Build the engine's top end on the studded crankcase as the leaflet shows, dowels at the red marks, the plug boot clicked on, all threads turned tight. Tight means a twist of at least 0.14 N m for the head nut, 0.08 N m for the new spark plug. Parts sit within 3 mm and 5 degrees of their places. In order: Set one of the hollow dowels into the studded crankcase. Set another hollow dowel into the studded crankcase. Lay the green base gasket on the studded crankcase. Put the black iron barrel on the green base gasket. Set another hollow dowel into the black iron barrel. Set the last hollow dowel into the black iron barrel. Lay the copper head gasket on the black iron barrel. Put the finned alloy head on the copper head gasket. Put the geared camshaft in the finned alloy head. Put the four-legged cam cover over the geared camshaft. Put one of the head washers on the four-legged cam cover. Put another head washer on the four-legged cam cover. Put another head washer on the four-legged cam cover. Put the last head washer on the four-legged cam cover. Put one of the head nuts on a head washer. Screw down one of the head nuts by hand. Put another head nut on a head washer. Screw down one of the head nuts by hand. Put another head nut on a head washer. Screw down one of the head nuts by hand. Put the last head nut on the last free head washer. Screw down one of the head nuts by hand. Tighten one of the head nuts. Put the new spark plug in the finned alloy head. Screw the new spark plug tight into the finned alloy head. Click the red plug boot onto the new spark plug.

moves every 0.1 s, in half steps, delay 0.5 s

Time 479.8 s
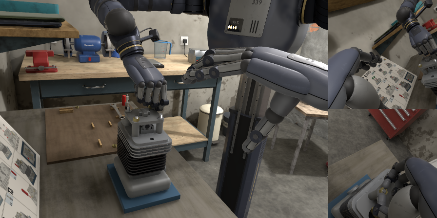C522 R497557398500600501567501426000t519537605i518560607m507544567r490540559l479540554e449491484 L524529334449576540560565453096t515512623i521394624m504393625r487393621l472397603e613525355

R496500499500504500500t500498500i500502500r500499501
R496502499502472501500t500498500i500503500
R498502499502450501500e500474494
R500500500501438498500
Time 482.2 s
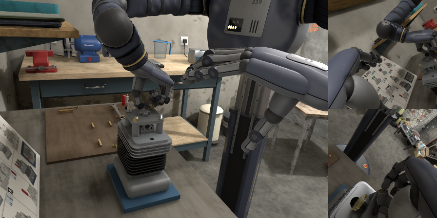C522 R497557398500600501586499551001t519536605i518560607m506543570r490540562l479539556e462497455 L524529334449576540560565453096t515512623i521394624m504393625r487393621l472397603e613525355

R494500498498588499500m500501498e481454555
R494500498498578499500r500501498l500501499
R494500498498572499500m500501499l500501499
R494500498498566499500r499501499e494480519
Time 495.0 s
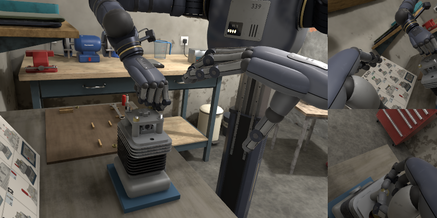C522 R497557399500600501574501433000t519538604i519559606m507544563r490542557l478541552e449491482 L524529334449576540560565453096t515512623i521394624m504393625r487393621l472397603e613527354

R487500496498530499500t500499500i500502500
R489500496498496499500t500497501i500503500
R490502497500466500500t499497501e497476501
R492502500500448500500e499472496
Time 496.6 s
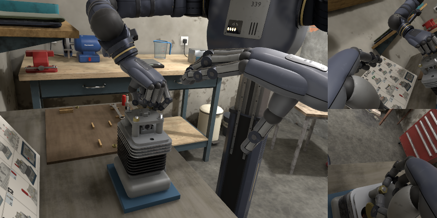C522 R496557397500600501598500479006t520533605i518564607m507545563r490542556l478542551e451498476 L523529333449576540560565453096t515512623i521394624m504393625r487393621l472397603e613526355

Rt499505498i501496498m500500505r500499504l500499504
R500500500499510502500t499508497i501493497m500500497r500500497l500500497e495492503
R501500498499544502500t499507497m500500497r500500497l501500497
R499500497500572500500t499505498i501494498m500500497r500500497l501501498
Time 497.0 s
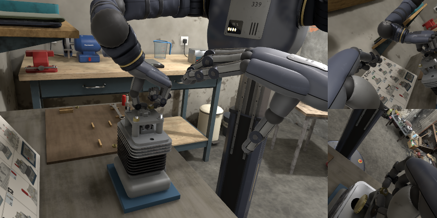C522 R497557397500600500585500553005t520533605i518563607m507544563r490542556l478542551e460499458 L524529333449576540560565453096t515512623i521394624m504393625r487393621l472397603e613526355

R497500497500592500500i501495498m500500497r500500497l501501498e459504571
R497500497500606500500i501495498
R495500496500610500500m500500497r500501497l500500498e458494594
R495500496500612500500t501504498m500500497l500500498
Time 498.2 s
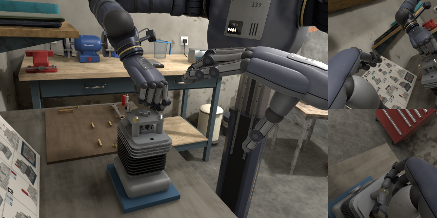C522 R497557399499600501573501431000t519538604i519560606m507544563r490542557l479541551e449493483 L524529334449576540560565453096t515512623i521394624m504393625r487393621l472397603e613527355

R487498494498532499500t500499500i500502500r500499501
R489500495500514500500t500498501i500503500
R491500495t499498501
R493500496499502502500
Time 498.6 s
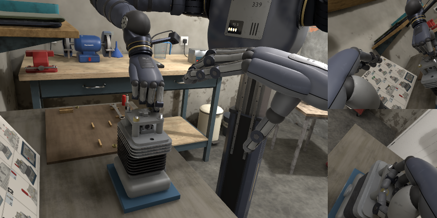C522 R497557399500600501531501405000t520538604i519560606m507545562r490543556l478542551e448491488 L524529334449576540560565453096t515512623i521394624m504393625r487393621l472397603e613526355

Rt499500500
R495500496500502500500i499503500
Rt500501499
Rt499501498i498504501
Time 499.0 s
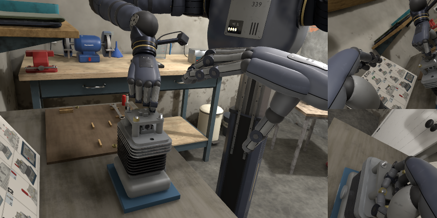C522 R497557398500600500513500401004t521535605i519561606m507545562r490542557l478541552e448495488 L524529334449576540560565453096t515512623i521394624m504393625r487393621l472397603e613526355

R492500498
Rt500502498
Ri498504501
hold
Rt500502499
R491500495500492500500i499503502
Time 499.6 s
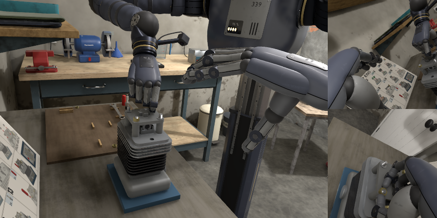C522 R497557398500600500513500401005t519534605i519562605m507545562r490542557l478541552e448495488 L524529334449576540560565453096t515512623i521394624m504393625r487393621l472397603e613526355

R491500495500476500500
R493500496501458498500e498474499
R495502496501442498500t501502500e500474492
R499500497500434500500
R502500501500430500500t500500501i500500501
R502500501501428498500i501499500e506518475
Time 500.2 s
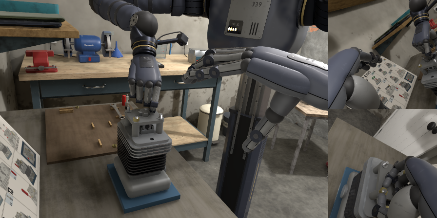C522 R497557398499600500519500402004t519535604i518563606m507545562r490542557l478541552e448495488 L524529334449576540560565453096t515512623i521394624m504393625r487393621l472397603e613526355

R501500498501426498500t500499501
R501502498500414500500i501499499
R503500499500398500500i500498499e526520424
R504500501501390498500
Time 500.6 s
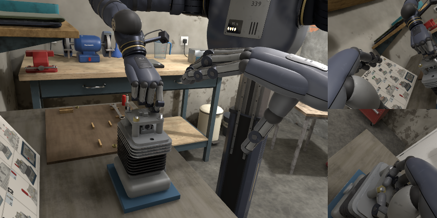C522 R496557398499600501558501419004t520537604i518565607m507545562r490542557l478541552e448491487 L523529333449576540560565453096t515512623i521394624m504393625r487393621l472397603e613526355

R502500501498388499500i500497499e542504406
R502500501500392500500
R502500501500398500500t498498502i500500501m500498506r500499504l501499504
R501500503500420500500t498499501m499498512r500498509l501498508
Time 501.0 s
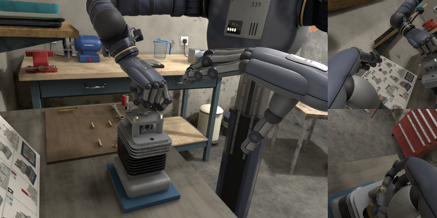C522 R496557397499600501595501467004t520536605i518565607m507545562r490542557l478541552e450496479 L523529333449576540560565453096t515512623i521394624m504393625r487393621l472397603e613526355

R499500502501444503500t498502499i500497499m499499509r500499507l501499506e528492463
R500500500499480502500t499506497i501494497m500501501r500501500l500501500
R503502497499516502500t498507497i501493497m500500497r500500497l501500497
R501504496501552503500m500500497r500500497l501500498e478504531
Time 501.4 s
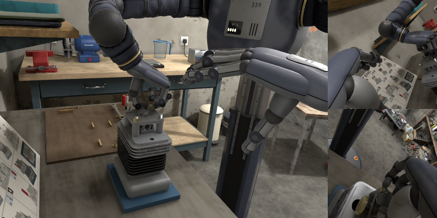C522 R497557397500600500588500547004t520536605i518563607m507545563r490542557l478541552e459498460 L524529333449576540560565453096t515512623i521394624m504393625r487393621l472397603e613526355

R499502496500580500500m500500497r500500497l501501498
R497502495499600502500m500500497l500501498e453502576
R495504494499610502500i501494498m500500497r500501497l500500498
R496504492499614502500m500500497r500501497l500500498e456488593
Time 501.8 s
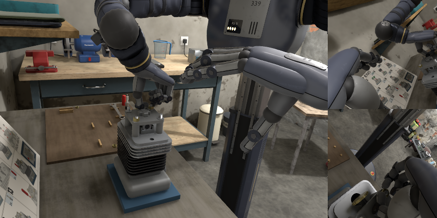C522 R497557398500600500571500571000t520538604i518561606m506544571r490541563l479540557e464497451 L523529334449576540560565453096t515512623i521394624m504393625r487393621l472397603e613526355

R494502492498616499500m500500497l500501498
R492502491498606499500m500501498e472466575
R492502493498588499500m500501498r499501499l500501499e483458553
R490502493498576499500e489456536
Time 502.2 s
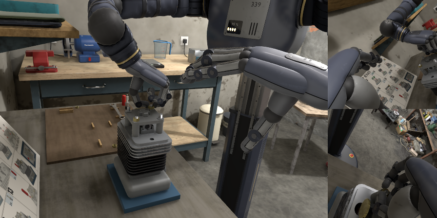C522 R497557398500600501596500528000t520539604i518562606m506544567r490541560l479540554e457498462 L523529334449576540560565453096t515512623i521394624m504393625r487393621l472397603e613526355

R490502493498572499500e495460522
R489502495498568499500e497480518
R489502495498566499500e496518520 Le498498499
R487502494498562499500t498503499i500497499e497540516 Le501500503
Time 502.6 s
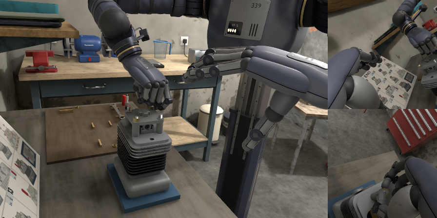C522 R497557399499600501582501443000t521538604i519562607m506544564r490542557l478541552e450494480 L524529334449576540560565453096t515512623i521394624m504393625r487393621l472397603e613527354

R487502494498552499500t500501500i500500499e500536508
R487500494498528499500t500499500i500502500e501516503
R490502497498492499500t499499500i500502500e498492506
R494502498501462498500e497474501
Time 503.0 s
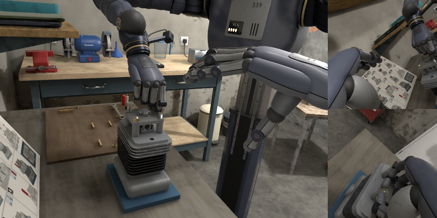C522 R498557399500600501544501410000t521538605i519561607m506545563r489542556l478542552e448486486 L524528334449576540560565453096t515512623i521394624m504393625r487393621l472397603e613527355

R496500499501444498500
R499500497499436497500t498499500
R501500498498434499500e503524490
R503500499498426499500e507562483
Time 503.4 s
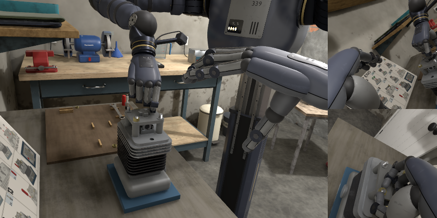C522 R497557398500600501519501402002t523536605i519562606m506545563r489542556l478542552e448492487 L524529334449576540560565453096t515512623i521394624m504393625r487393621l472397603e613526355

R504500501499418497500e513572471
R504500501501422498500t497499501i499500500m500499512r501498510l501497508
R503500499500436500500t497502501i499498500m500499510r501498508l501498507
R503500499500462500500t498505499i500494498m500500505r500499504l500499503
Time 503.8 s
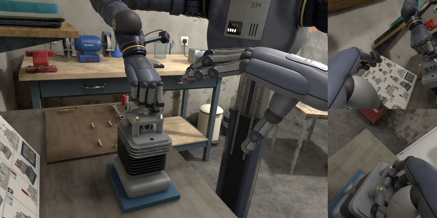C522 R496557398500600501557501418004t521535605i519563607m506545563r489542556l478542552e448489486 L524529333449576540560565453096t515512623i521394624m504393625r487393621l472397603e613527354

R500500500500498500500t500507497i501493497m500500497r500500497l500500497
R497500501499532502500l501500497
R497500503499556502500t501507497i501494498m500500497r500500497l501501498
R497498503500570500500m500500497r500500497l501501498e485480548
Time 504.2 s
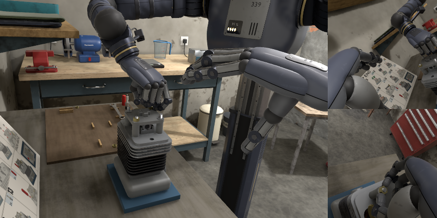C522 R496557398500600501592500461004t519535605i518564607m506543569r490540562l479539556e451501480 L523529334449576540560565453096t515512623i521394624m504393625r487393621l472397603e613526355

R497500501500576500500m500500497l500501498
R497500501497576501500i501493497m500500497r500501497l500500498
R497500501497574501500
R498500499500568500500t500505498i501494498l500501499
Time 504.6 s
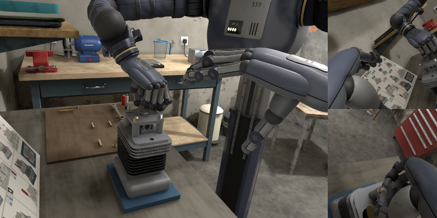C522 R497558397500600501590501456001t518537605i518562607m506543569r490540561l479539555e451502479 L524529333449576540560565453096t515512623i521394624m504393625r487393621l472397603e613526355

R499500497501554498500t500502499i500498499m500500501r500500501l500501500e500500500
R499500497498538499500t500499500i500501500r500499501l500500501
R499500497498520499500t500498500i500503500
R497500497500508500500
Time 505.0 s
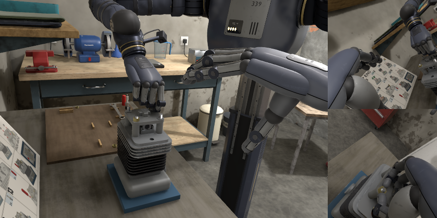C522 R496557398499600500553501415001t518537606i518562607m506543565r490541558l479540552e449497488 L524529334449576540560565453096t515512623i521394624m504393625r487393621l472397603e613526355

hold
Ri499503501
hold
Ri498504501
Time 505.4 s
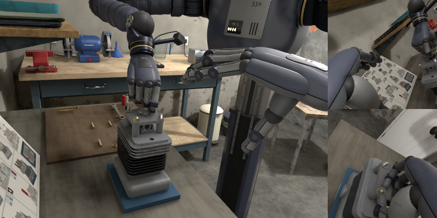C522 R496557398500600500520500402002t517535606i518562607m506543565r491540558l478541553e448497489 L524529334449576540560565453096t515512623i521394624m504393625r487393621l472397603e613526355

hold
Ri498505501
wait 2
R490482499i498505501
R484466503502500501500
R474460515503498499500t500498500i499502501m500500501r500500501l500500501
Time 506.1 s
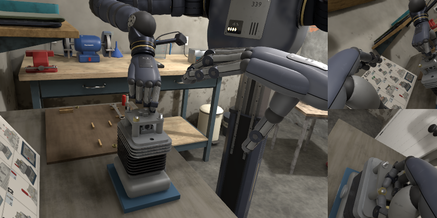C522 R497557398500600500519500402004t518534606i518563607m506543566r491540558l478540553e448497489 L524529334449576540560565453096t515512623i521394624m504393625r487393621l472397603e613526355

R465468531501496498500t500496500i500497500m500500505r500500502l500500503
R460488542t500496500m500500506r499501504
R458510548500498500500t500496500m500500506r500500504l500500503e497496562
R455528551r500500504e501502565
R455540551i500501500m500500502r500499503l500500502e503504564
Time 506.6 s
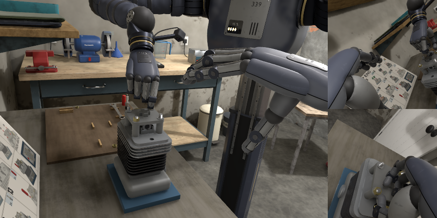C522 R496555398500600500519500402006t518534606i517567608m506543566r491540558l478540553e448495490 L524529334449576540560565453096t515512623i521394624m504393625r487393621l472397603e613526355

R456558553500498500500r500500502e507516563
R457572556500496500500t500499500m500500501r500500502e510522562
R462584555l500499501e510518549
R467590551500498500500l501499502
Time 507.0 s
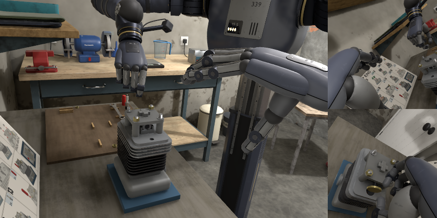C522 R487551407500600500521500402009t518530606i517565608m506543572r490541562l478540556e447493502 L524529334449576540560565453096t515512623i521394624m504393625r487393621l472397603e613526355

R476594545
R482596538502498501500
R485594533
R488586526
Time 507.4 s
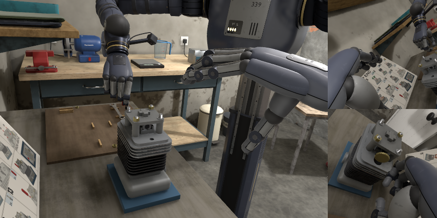C522 R477563418500600500522500403011t518529606i517566608m506543573r490540565l478540558e449496516 L524529333449576540560565453096t515512623i521394624m504393625r487393621l472397603e613526355

R493566517
R498544506
R500522500
R500506500
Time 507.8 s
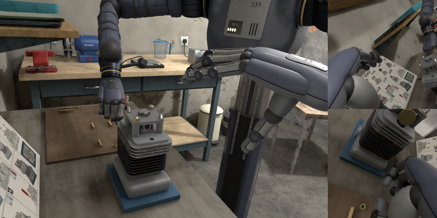C522 R471583428500600500524500403011t518528606i517566608m506543574r490540566l479539560e450501522 L524529334449576540560565453096t515512623i521394624m504393625r487393621l472397603e613526355

hold
hold
hold
hold
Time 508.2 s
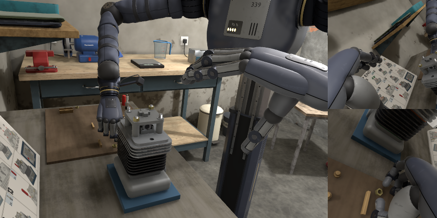C522 R470597432500600501524501403011t518528606i517566608m506543574r490540566l479539560e451506520 L523529334449576540560565453096t515512623i521394624m504393625r487393621l472397603e613526355

hold
R501498498
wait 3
R496512492e499496483 Le501490503
R493522487498498499500
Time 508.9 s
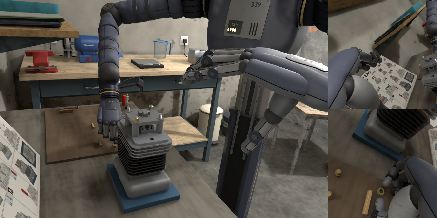C522 R470599432500600501524501403011t518528606i517566608m506543574r490540566l479539560e451507520 L524529333449576540560565453096t515512623i521394624m504393625r487393621l472397603e613526355

R493526487
R495526490500498500500
hold
R499502497
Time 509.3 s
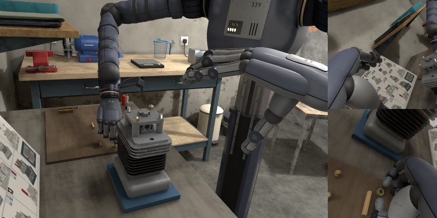C522 R470599432500600501524501403011t518528606i517566608m506543574r490540566l479539560e451507520 L524529334449576540560565453096t515512623i521394624m504393625r487393621l472397603e613526355

hold
Rt500504501i500497501
Ri501496500
Rt500504500i501495500
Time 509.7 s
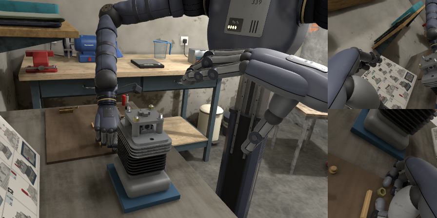C522 R469604429500600500525500403011t518528606i518565607m506543574r490540566l479539560e451508515 L523529333449576540560565453096t515512623i521394624m504393625r487393621l472397603e613525355

Rt500503500i501495500
Ri500496501
Ri500496500
Rt500498500i499500500
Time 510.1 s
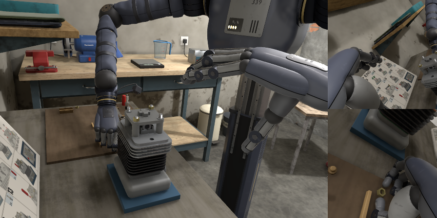C522 R468604429500600500525500403009t518530607i518564608m506543574r490540566l479539560e451508514 L524529334449576540560565453096t515512623i521394624m504393625r487393621l472397603e613525355

Rt500501498i500498498m500501499r500500499l500500499
Rt500502498i500497498m500500497r500500497l500500497
Rt500504498m500500497
Rm500500497r500500497l501500497
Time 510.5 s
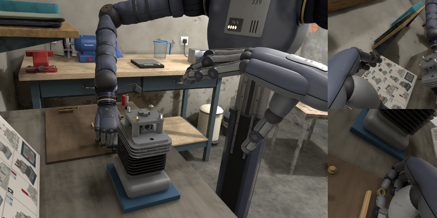C522 R468604429500600500525500403003t518533607i519559608m506543574r490540566l479539560e451508514 L524529334449576540560565453096t515512623i521394624m504393625r487393621l472397603e613525355

Ri500497499m500500497r500500497l501501498
Rm500500497r500500497l500500498
R500498500i500496499m500500497r500500497l500500498
R500486500m500500497l500500498
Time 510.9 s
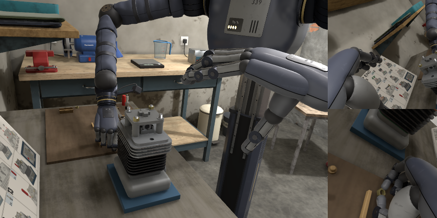C522 R468604429500600500525500403002t518533606i518558607m506543572r490540564l479539558e451508514 L524529333449576540560565453096t515512623i521394624m504393625r487393621l472397603e613525355

R501470496
R502446486t500503499i501496498m500501498r499501499l500501498
R505424476
R508410469
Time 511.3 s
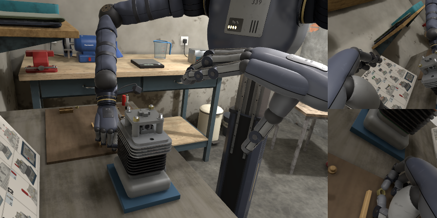C522 R468604429500600500525500403002t518534606i518558607m506543568r490540561l479540555e451508514 L524529334449576540560565453096t515512623i521394624m504393625r487393621l472397603e613525355

R509404463r500501499
R508402461
R510402461e492464485
R513404458e492464472
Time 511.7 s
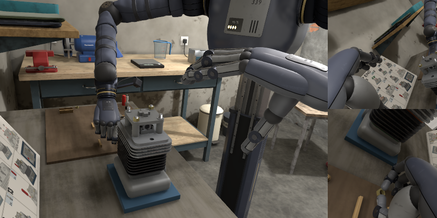C522 R468598428500600500525500403002t518534606i518558608m506544565r490540559l479540553e450505516 L523529334449576540560565453096t515512623i521394624m504393625r487393621l472397603e613525355

R517408453500502500500
R524420445
R529432440
R527452446
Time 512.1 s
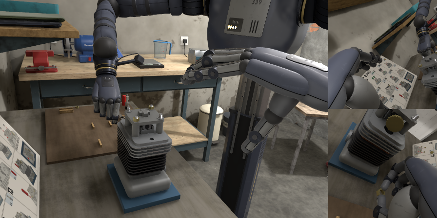C522 R470575419500600500525500403002t517534606i519558608m506544565r490541558l478541552e449499516 L524529333449576540560565453096t515512623i521394624m504393625r487393621l472397603e613525355

R523466453
R521476458
R522482463
R521494465e504490455
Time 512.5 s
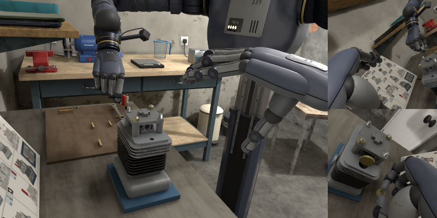C522 R474556408500600500524500403002t517534606i519558608m506544565r490541558l478541552e447492509 L524529334449576540560565453096t515512623i521394624m504393625r487393621l472397603e613525355

R521508467e504498459 Le499500502
R514522475
R507528490
R500522500
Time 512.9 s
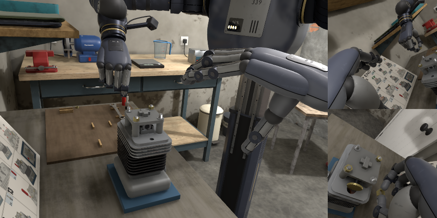C522 R480549398500600500524500403002t517534606i519558608m506544565r490541558l478541552e447490497 L524529333449576540560565453096t515512623i521394624m504393625r487393621l472397603e613525355

R499506502
hold
hold
R501506498t501503499i501495497r500501499
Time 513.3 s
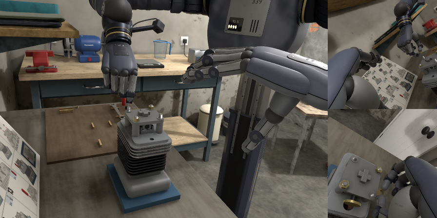C522 R483551392500600500524500403002t517534606i519558608m506544565r490541558l478541552e448490489 L524529333449576540560565453096t515512623i521394624m504393625r487393621l472397603e613525355

R501510498t501504499i501494497m500500499l500501499
R500512500
R500510500t500505498i501494497m500501498r500501499
R502506501
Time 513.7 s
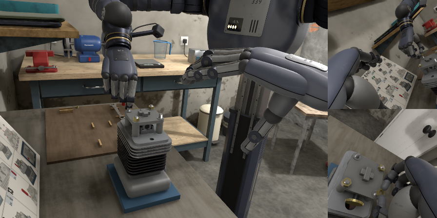C522 R483553392500600500524500403002t517534606i519558608m506544565r490541558l478541552e448491489 L523529334449576540560565453096t515512623i521394624m504393625r487393621l472397603e613525355

R502502501500502500500
R500502500500512500500
R499502502500526500500
R499502504500546500500
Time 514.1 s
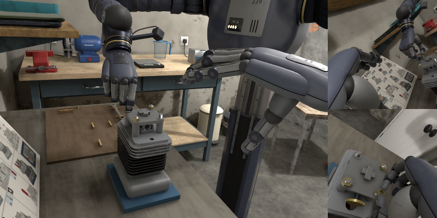C522 R483555391500600500524500403002t518534606i519557608m506545564r490542557l478542551e448492488 L524529333449576540560565453096t515512623i521394624m504393625r487393621l472397603e613525355

R499502504502564501500
R499502504500576500500e505512476
R499502504500582500500
R499502504500584500500
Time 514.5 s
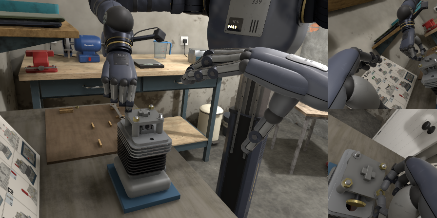C522 R483555391500600500521500402003t518534606i519557608m506545563r490543556l478542551e448493488 L524529334449576540560565453096t515512623i521394624m504393625r487393621l472397603e613525355

R499502502500584500500
R499502502501584503500e526520431
R499502502501582503500
R499502502502578501500
